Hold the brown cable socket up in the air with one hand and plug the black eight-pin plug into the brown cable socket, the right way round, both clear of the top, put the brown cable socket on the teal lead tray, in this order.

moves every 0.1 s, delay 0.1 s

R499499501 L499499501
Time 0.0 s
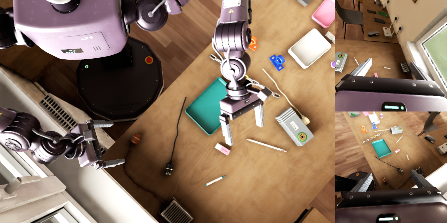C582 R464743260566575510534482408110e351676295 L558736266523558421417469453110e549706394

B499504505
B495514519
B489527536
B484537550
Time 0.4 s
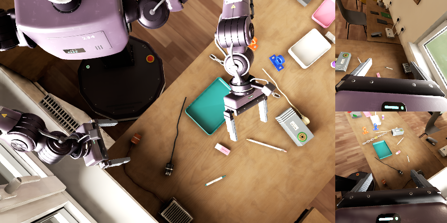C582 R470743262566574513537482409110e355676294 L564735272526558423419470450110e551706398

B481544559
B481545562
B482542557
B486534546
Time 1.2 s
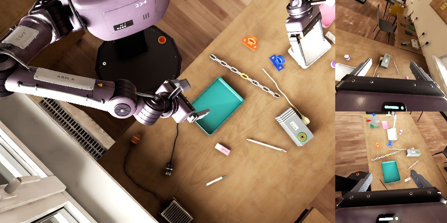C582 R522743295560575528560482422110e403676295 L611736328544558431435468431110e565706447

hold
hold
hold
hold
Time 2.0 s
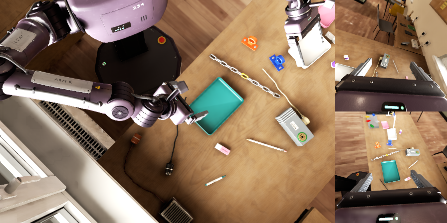C582 R521743294560575528560482422110e403676294 L610736327545558432435469431110e564706447

R492509498499498501460 L484510490502504499460
R488514495499498502460 L477515484502506498460
R484517493499498502460 L471518478503508498460
R482520491499497503462e496509493 L466521474504509498460
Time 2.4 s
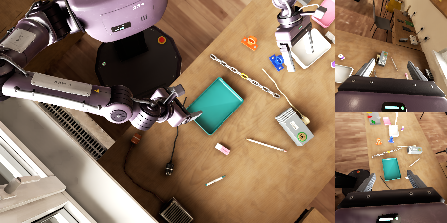C582 R518748292557577529562483423083e403676294 L603741321541559430429472435086e567707445

R480522491499496503500e496512490 L463524473505510498473
R480523491499496503500e495513490 L462525472505510498500
R480523491499496503500e495516489 L462525472504510498500
R480523491499496504500e496515490 L462525473504510498500
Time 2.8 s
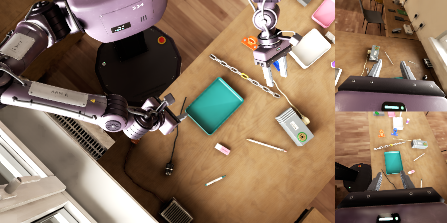C582 R509759287551580531568485428052e399683289 L585754307530564429418479446052e582717428

R480522491499497504500e497514491 L463525473504510498500
R481522491499497503500e497513492 L463525473505510498500
R481522491499496503500e497514492 L462525473505510498500e508543443
R480523491499496504500e498513492 L461524472504510498500e503524451
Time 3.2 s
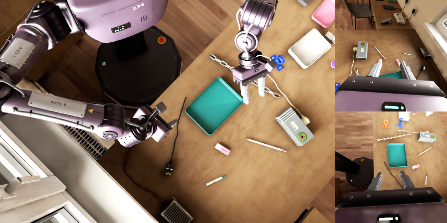C582 R502768283546582533572487431052e397687287 L571764296522567430411484457052e589735409

R479522491499497503500e498513492 L462524472504510498500e501512454
R480522492498496503500e499513493 L462525473505511498500e497510456
R480523492498496503500e500514493 L462525473504511498500e494510458
R481523491499497504500e500514493 L462525473504510498500e492509459
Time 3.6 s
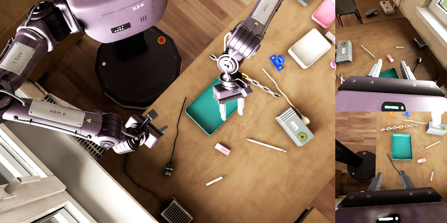C582 R493779279540585534576489436052e395693284 L555775283513572432405490471052e590742389

R481523491499497504500 L463524474504510498500
R481522491499496503500 L463524474504510498500
R480522491499496503500e502512495 L463525474505510499500
R480522491498496504500e502513494 L463525474505510498500
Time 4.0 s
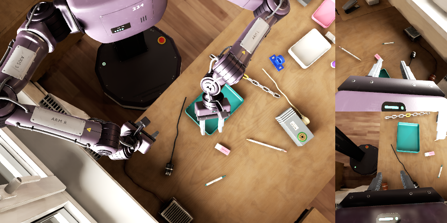C582 R485789274534588535580493440052e395698282 L539787270505576436401494485052e585748371

R481523491498496504500e505508495 L463525473504510498500
R481523491499497503500e507503497 L463524473504510499500
R481522492499497503500e507505497 L464524474504510498500
R481521491499496503500e506509495 L464524475504510498500
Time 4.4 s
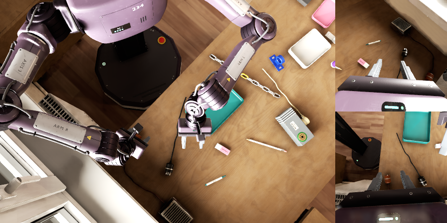C582 R476800270527590535583496445052e396701280 L522799257498581441400498501052e575753355

R482522492499496503500e505513494 L465524475504510499500
R484520493499497503500e505512495 L469521478503509499500
R486516494499498503500 L475517482502508499500
R490511496499498502500 L481512487502506499500
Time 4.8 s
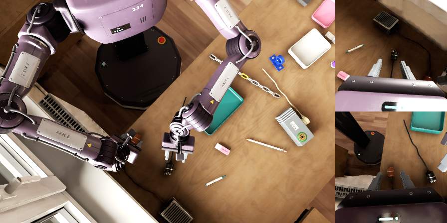C582 R469809266522591535586499450052e396706278 L508809246492585447401500515052e563755342

R494508498499498502500 L487508491501504499500
R497504500 L494504496
R499500501 L499501500
hold
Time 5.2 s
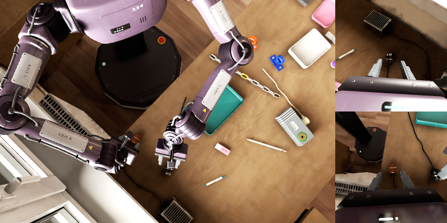C582 R466812264519592535587500451052e398707278 L503813242490586449402501520052e557755336

hold
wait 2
L501498502
R501498502 L501498503
hold
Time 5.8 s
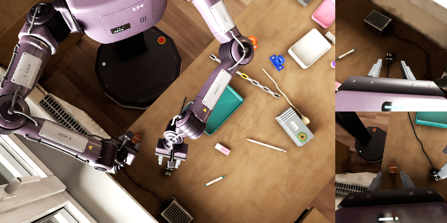C582 R466812264519592535587500451052e398707278 L503813242490585449402501520052e557755337

hold
hold
R502507502499500500497 L501506499
R503515503 L502514497501500500500
R504522504500501500500 L502521496
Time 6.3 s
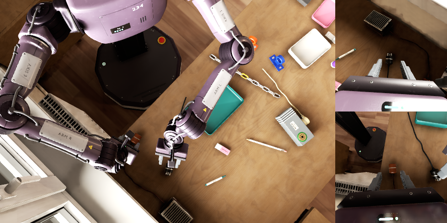C582 R467814265519592534587500451052e399708277 L503815242490586449402501520052e557756337

R505526504 L502525495500500501500
R505528505 L501526495
R505527506 L501525495
R503522505 L500520496
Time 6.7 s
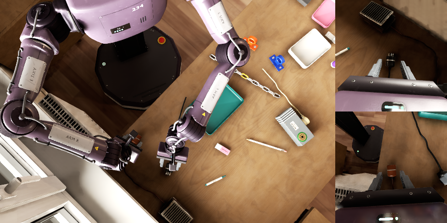C582 R469825266519592534587500451049e402714275 L504825240489586450402500520052e555758337

R502517504 L499516498
R500511502 L500510500
R500506502 L501506501
R501503502
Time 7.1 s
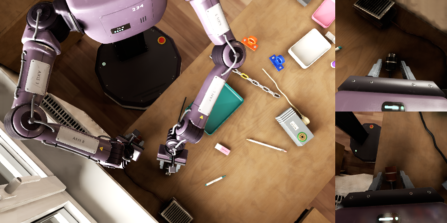C582 R470833267519592534587500451049e405719274 L504832238489586450402500520052e552761336

L500500501
hold
R500498501499500500460 L500499501500500500460
R500499501499500500460 L500499501500500500460
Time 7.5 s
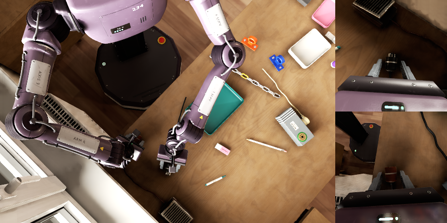C582 R470834267519592534587500451049e405720274 L504833238489586450402500520052e552761336

R500499501500500500460 L500499501500500500460
hold
hold
R500499501500500500465 L500499502500500500460
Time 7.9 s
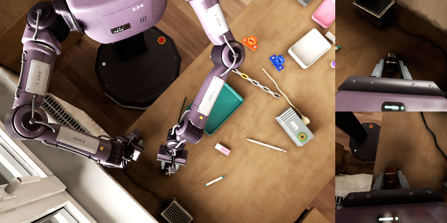C582 R470834267519592534587500451031e405719274 L504833238489586450402500520034e552761336

hold
hold
R500498502 L501497501
R500492502 L501489501
R501483501 L500479501
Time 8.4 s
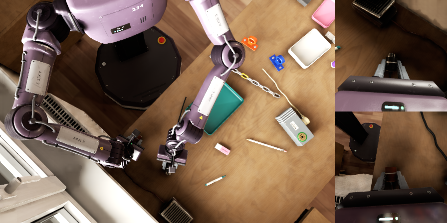C582 R470834267519592534587500451031e405719274 L504833238489586450402500520031e552761336

R501475501 L501470502
R501469501 L502464504499501501500
R504464501502501499500 L506461510497505502500
R510462500504503497500 L510463517495509504500
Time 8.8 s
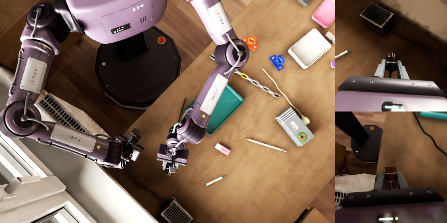C582 R470824267520592534587500451031e402714275 L504821238489586449402499521031e555757336

R517466498506506496500 L514470522493511506500
R523473497508507495500 L515479525492513507500
R525479495508508493500 L515486525492513507500
R525483495509508493500 L515490525492513507500
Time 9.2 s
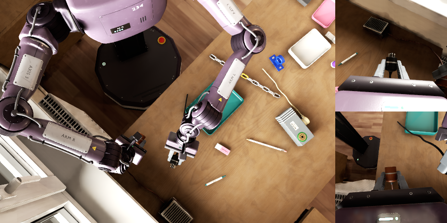C582 R477809266528588540583499444031e399710276 L509808247474579444407495536031e569755348

R525485496509508493500 L514491524491513507500
R525486496508509493500 L514491524491513507500
R525487496508509493500 L514491525492513507500
R525488496509508493500 L514491525492513507500
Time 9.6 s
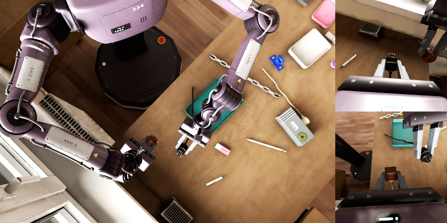C582 R488802264542578546575499434031e400715275 L516804257455568442417492555031e580755366

R525488496509508493500 L514491525492513506500
R525488496508508493500 L513492524492513506500
R522488497507507494500 L511492521493512506500
R518490497506506495500 L510493518494509505500
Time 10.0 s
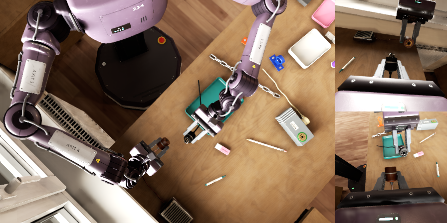C582 R500797262555567550566502425031e402721274 L522800268438556445430493571031e585753380

R513492498505505496500 L507495514496507504500
R509494499503504497500 L504496510497505503500
R504497499502502498500 L502497505498503501500
L500499502
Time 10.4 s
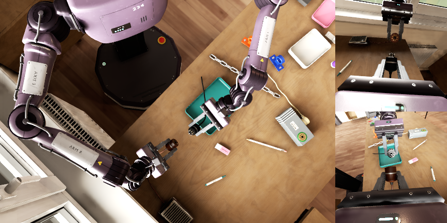C582 R507794260562559551560504420031e403725274 L526798274429547448439494579031e587752385

hold
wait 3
R498499501 L498499501
hold
hold
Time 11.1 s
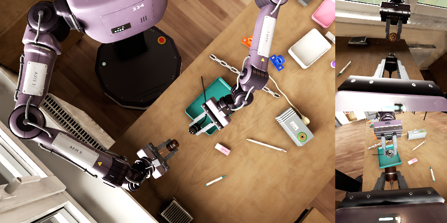C582 R507794260563558551560505420031e403726274 L526798275428547449440495580031e587751385

hold
R499498502 L498498500499501497500
R498497502502499501500 L498496499497501493500
R498497502504499501500 L497494499496502490500
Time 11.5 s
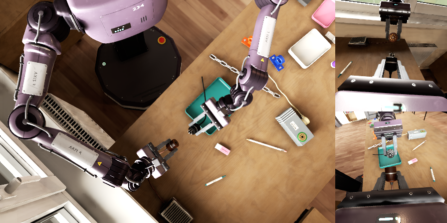C582 R506794260563558551560505420031e403726274 L525797274429549449440498580031e587751385

R498496503504499501500 L497494499495502488500
R498496503505498502500 L496492498493503486500
R498495502505498502500 L496491498493503484500
R498495503505499502500 L496490497493503484500
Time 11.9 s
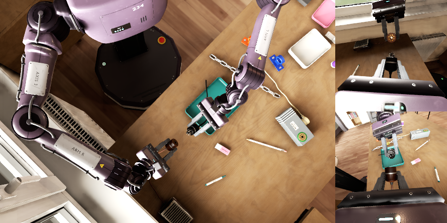C582 R506792261560556557562513422031e405725274 L524795273438557447445516582031e588749384

R497495503505499502500 L496490498493503484500
R497495504506498502500 L495490498493503484500
R498495503506498502500 L495491498493503484500
R498496503506498502500 L496490497493503484500
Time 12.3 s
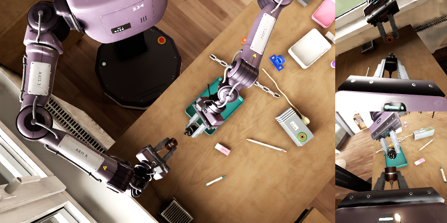C582 R505790262557553563563521425031e408724273 L522791272451565443455538581031e588746381

R498495503506499502500 L496490498493503484500
R498495503505499502500 L495490498493503483500
R497495504505498502500 L494490498493503483500
R497495503506498502500 L495490498493503484500
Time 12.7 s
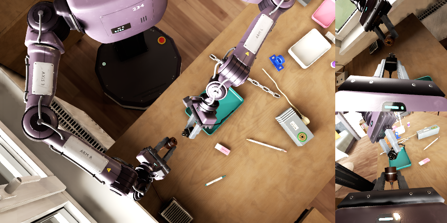C582 R505789263554549569564530429031e412724273 L521787270465570437471556578031e588743376

R498495503506498502500 L495490498493503484500
R498495503505499502500 L495490498493503484500
R498495503505499502500 L494490498493503484500
R497495504506498501500 L494489498493503484500
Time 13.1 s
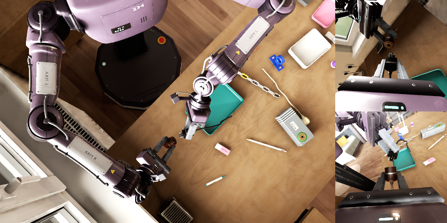C582 R504787263551545574564538433031e416724273 L519783269480570431490568572031e586741370

R497495504506498501500 L494489499493503484500
R498496503506499502500 L494490499493503484500
R498495503505499502500 L494490498493503484500
R498495503505498502500 L494490498493503484500
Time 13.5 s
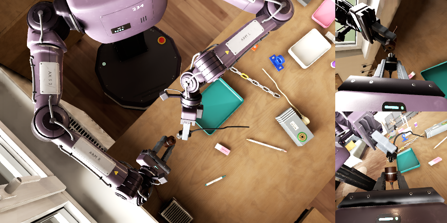C582 R503785264547539579565546439031e420724273 L516778268495565424515576563031e583738361

R498495503506498502500 L494490499493503484500
R498496504505499502500 L495491499493502486500
R498497503504499502500 L495492500495502488500
R499496503503499501500 L496493500496502491500
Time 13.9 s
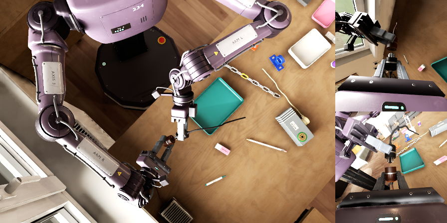C582 R502783265545534583564552444031e422724274 L515775267504558419532577556031e581736356

R499497503502499501500 L497496500497501494500
L498498501
hold
hold
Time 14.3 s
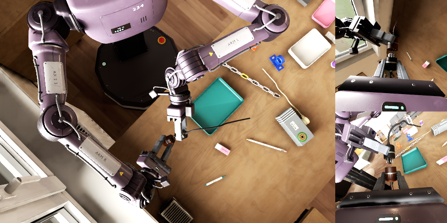C582 R502783265543533584564554446031e424724274 L514773266507555417538576553031e579735353

hold
L499498502500500499500
hold
L499499501
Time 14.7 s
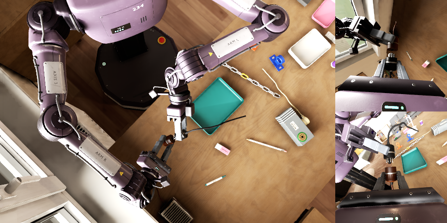C582 R502783265543533584564554446031e424724274 L514773266507555417539575553031e579735353

hold
hold
hold
hold
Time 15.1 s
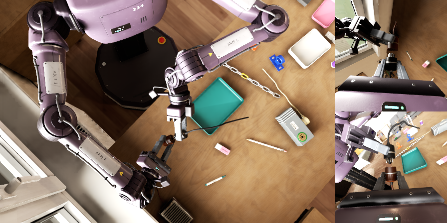C582 R502783265543533584564554446031e424724274 L514773266507555417539575553031e579735353

hold
hold
hold
hold
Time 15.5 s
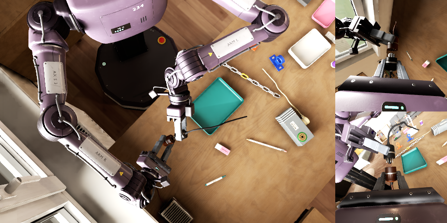C582 R502783265543533584564554446031e424724274 L514773266507555417539575553031e579735353

hold
hold
hold
hold
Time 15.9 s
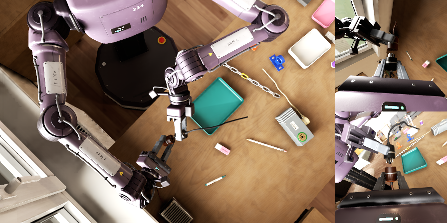C582 R502783265543533584564554446031e424724274 L514773266507555417539575553031e579735353

hold
L498500502499500500500
L497502502498499500500
L496502501498499500500
L496502500
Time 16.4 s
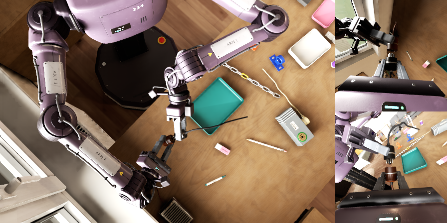C582 R502783265543533584564554446031e424724274 L513774266508554416539576552031e579736353

L496502500
L495501500
L495501500
L494502499
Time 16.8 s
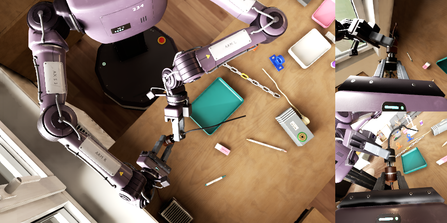C582 R502783265543533584564554446031e424724274 L512775266508553416538576552031e578737351

L494503499
L493504499
L492504499
L492505499501501501500
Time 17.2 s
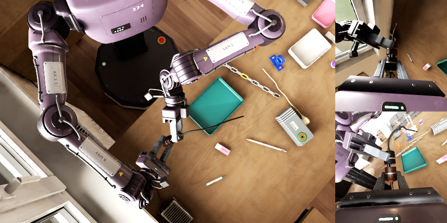C582 R501783264543533584564555446031e424724274 L510777265509553415539576552031e576738349

L493505500502503504500
L494504501502504505500
R504495505501500498500 L495502502500499499500
L495501502499495493500
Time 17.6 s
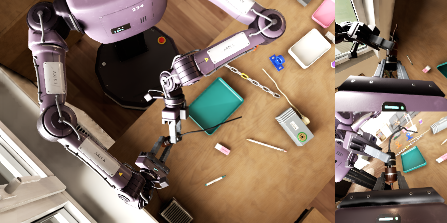C582 R501784264543534584564555446031e424724274 L509778264505554416537577552031e578738351

L494503500501500499500
L494504499502506507500
L497502502501502502500
L497500503499496494500
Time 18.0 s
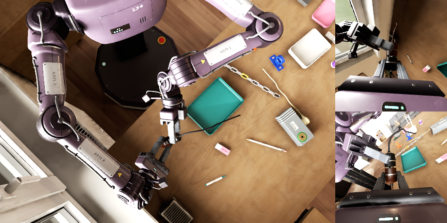C582 R501784264543533584564555446031e424724274 L508778264507554416537577552031e577738350

L495502500500500499500
L494503499502506506500
L497502502501502502500
L497500503499496495500
